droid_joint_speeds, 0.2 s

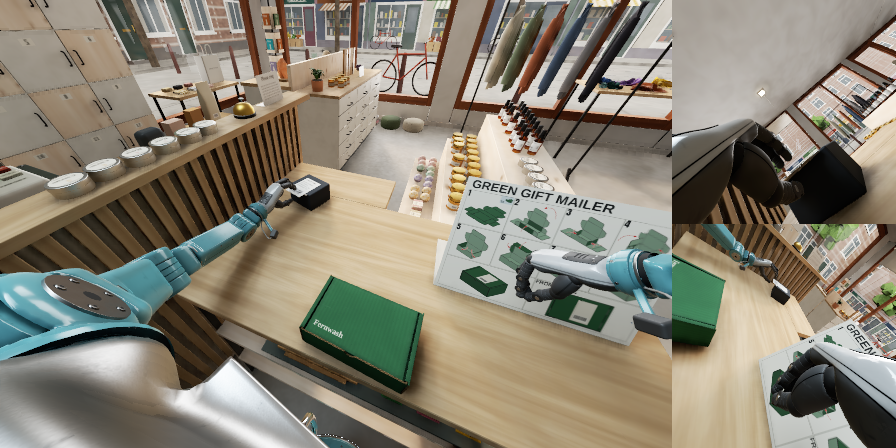R joints 103 45 -104 97 97 -42 -7, 536 -139 976, 0 0 -100, 55 84 0, 0, tips 14 42 124, 21 52 125, 4 50 125. L joints 25 48 -19 54 29 29 24, 617 553 900, 87 6 -50, -50 -4 -87, 31, tips 15 -23 125, 21 -70 125, 4 -70 125. Torso joints 306. Base. Head 33 42. Camera 139 46 1368, 62 41 -67, 55 -84 0

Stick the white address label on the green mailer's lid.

[0.00, 0.00, 0.00, 0.00, 0.00, 0.00, 0.00, 1.00, 0.000, 0.000, 0.000, 0.000, 0.000, 0.000, 0.000, 0.000, 0.000, 0.27, -0.10, -0.16, -0.25, -0.10, 0.03, 0.07, 0.68, 0.000, 0.000, 0.000, 0.000, 0.000, 0.000, 0.000, 0.000, 0.000, 0.000, 0.000, 0.000, 0.00, 0.00, 0.00]
